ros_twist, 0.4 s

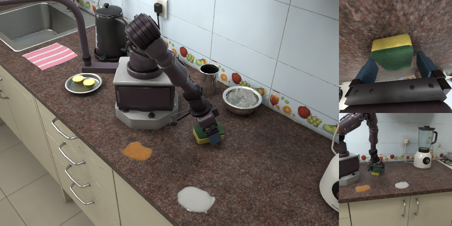R 144 227 31, -11 36 -92, -96 -29 0, 94. Camera 1031 114 815, -78 -2 -63, -3 100 0

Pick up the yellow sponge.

twist: {linear: {x: 0.000, y: -0.001, z: -0.001}, angular: {x: 0.00, y: 0.00, z: 0.00}}
gripper: {position: 0.047}
